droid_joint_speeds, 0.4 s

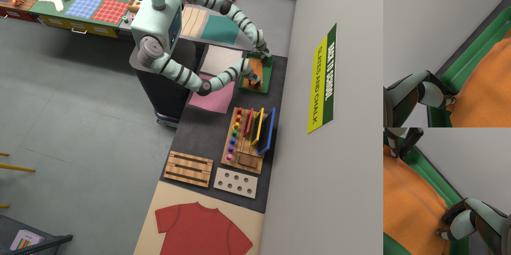R joints 63 18 -61 68 47 -79 88, 595 -12 18, 0 1 -100, 100 0 0, 18, tips 12 24 105, 18 54 105, 3 55 105. L joints 57 36 -53 72 53 -69 69, 631 176 28, -1 -1 -100, -100 -1 1, 0, tips 14 -33 105, 18 -41 105, 3 -38 103. Torso joints 263. Base. Camera 467 -766 1049, -16 32 -93, 96 29 -6

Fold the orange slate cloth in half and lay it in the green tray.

[0.03, 0.00, -0.01, -0.08, 0.00, 0.12, -0.14, 0.77, 0.000, 0.000, 0.000, 0.000, 0.000, 0.000, 0.000, 0.000, 0.000, 0.00, 0.00, 0.00, 0.00, 0.00, 0.00, 0.00, 1.00, 0.000, 0.000, 0.000, 0.000, 0.000, 0.000, 0.000, 0.000, 0.000, 0.000, 0.000, 0.000, 0.000]
